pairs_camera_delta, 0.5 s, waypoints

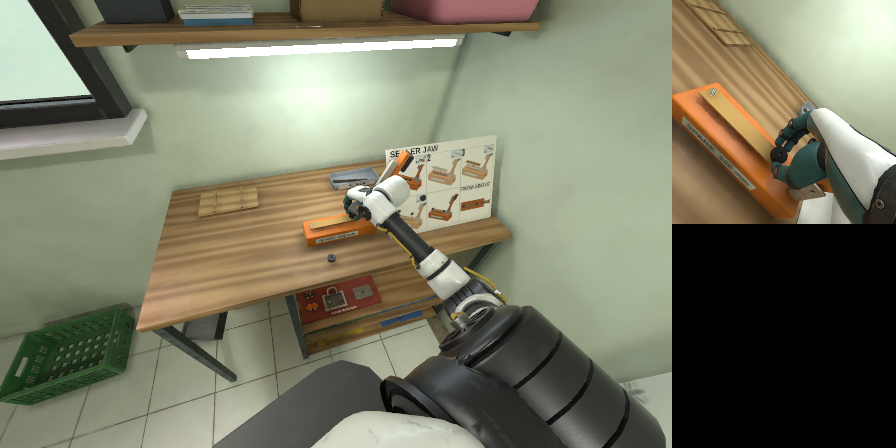R 58 -36 810, -10 58 81, -52 -72 46, 22, tips 14 27 124, 24 65 126, 6 64 125, -10 40 66, -21 39 60. Base. Head -34 45. Camera 1449, 2 -68 -73

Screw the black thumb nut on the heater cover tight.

position x=+0 y=+0 z=+0 rotation rx=-0.9 ry=+24.4 rz=+25.6 grip=-18 thumb thumb_x=+2 thumb_y=+21 thumb_z=-7 index index_x=-2 index_y=-11 index_z=-4 middle middle_x=+0 middle_y=-10 middle_z=-5 ring ring_x=+0 ring_y=+0 ring_z=-6 little little_x=+1 little_y=+0 little_z=-5 | base forward=+0 left=-1 turn_left=+0.0 | head pan=+0.1 tilt=+0.1
